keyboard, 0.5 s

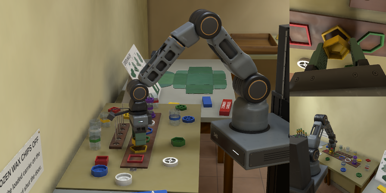R -41 708 1656, 0 100 0, -20 0 98, 50. Base. Camera 758, -1 31 95, 100 3 0

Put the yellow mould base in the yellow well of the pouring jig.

> a2 f4 s2 x10
